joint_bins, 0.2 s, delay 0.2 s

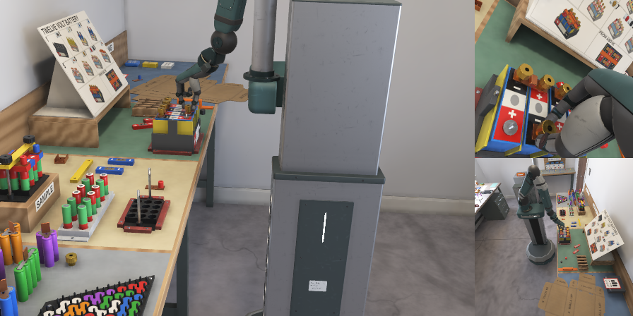R joints -62 31 137 -25 -1, 247 385 953, 1 -1 -100, 45 89 0, 7, tips 14 31 125, 16 62 126, 7 45 70. Torso joints 746. Base. Camera -1355 208 1431, 93 1 -37, 3 -100 4

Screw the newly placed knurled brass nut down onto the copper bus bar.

128 128 128 128 128 37 124 128 128 132 128 128 128 128 128 128 128 128 128
